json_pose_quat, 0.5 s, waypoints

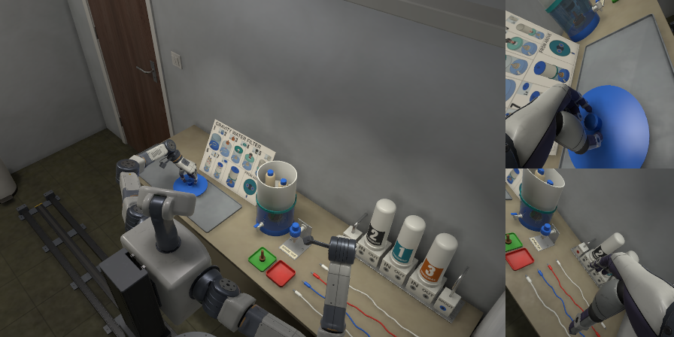R 419 -400 403, 0 0 -100, 92 39 0, 96, tips 15 -12 123, 21 106 124, 4 106 125, -13 107 122, -28 104 102. L 520 560 46, 0 0 -100, -50 87 0, 26, tips 15 -18 124, 15 -76 126, 6 -44 74, -10 -40 66, -22 -39 59. Base. Camera -320 -764 1519, 52 53 -67, 71 -71 -1
{"right": {"position": [0.419, -0.400, 0.403], "rotation": [0.000, -0.551, -0.834, 0.000], "gripper": 0.096, "thumb": [0.015, -0.012, 0.123], "index": [0.021, 0.106, 0.124], "middle": [0.004, 0.106, 0.125], "ring": [-0.013, 0.107, 0.122], "little": [-0.028, 0.104, 0.102]}, "left": {"position": [0.520, 0.560, 0.046], "rotation": [0.000, 0.257, -0.966, 0.002], "gripper": 0.026, "thumb": [0.015, -0.018, 0.124], "index": [0.015, -0.076, 0.126], "middle": [0.006, -0.044, 0.074], "ring": [-0.010, -0.040, 0.066], "little": [-0.022, -0.039, 0.059]}, "base": [0.000, 0.000, 0.000]}

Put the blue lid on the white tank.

{"right": {"position": [0.420, -0.400, 0.404], "rotation": [-0.001, -0.553, -0.833, 0.001]}, "left": {"gripper": 0.017, "thumb": [0.015, -0.025, 0.124], "index": [0.015, -0.066, 0.125], "little": [-0.021, -0.039, 0.059]}}
